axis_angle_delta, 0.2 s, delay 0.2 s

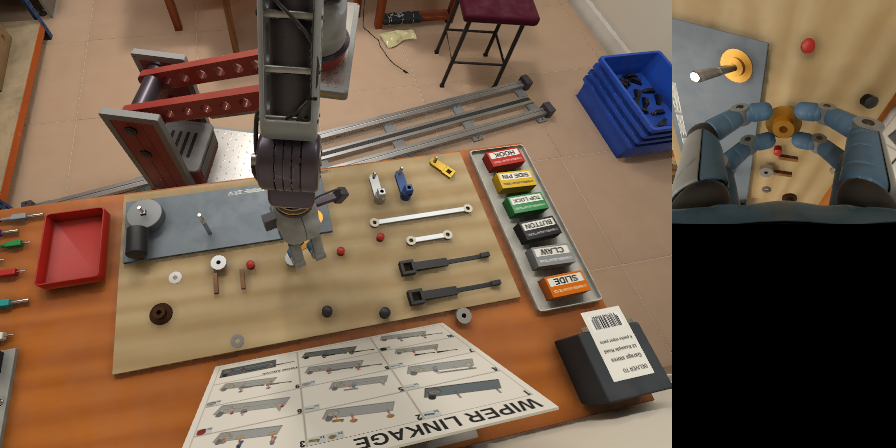R 337 -533 865, 1 0 -100, 52 -85 0, 20, tips 19 -18 130, 18 18 130, -18 16 130, -18 -18 131. Base. Camera 405 -814 1508, 0 46 -89, 99 11 5

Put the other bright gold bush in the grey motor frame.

position: -11.2 -0.1 2.5; rotation: 0.05 0.05 -1.00 2.6; gripper: 0.5; thumb: 0.0 0.5 -0.3; index: 0.0 -0.8 -0.4; middle: 0.0 -0.7 -0.4; ring: 0.0 1.0 -0.4
base: 0.0 0.0 0.0
